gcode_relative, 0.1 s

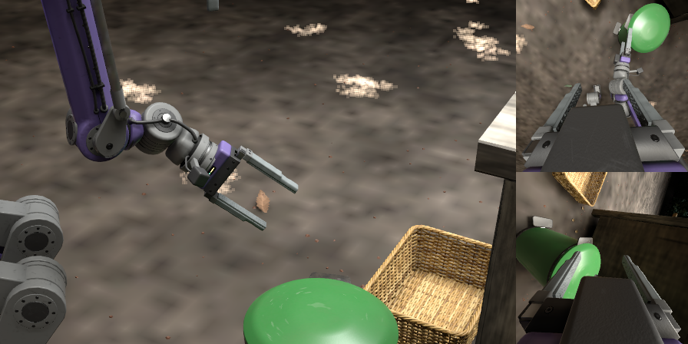R 551 -124 493, 78 -25 -58, 56 -15 81, 80. L 468 2 827, 0 0 -100, 0 -100 0, 80. Camera 231 -1235 1204, 22 84 -49, 97 -25 0

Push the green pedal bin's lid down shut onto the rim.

M2
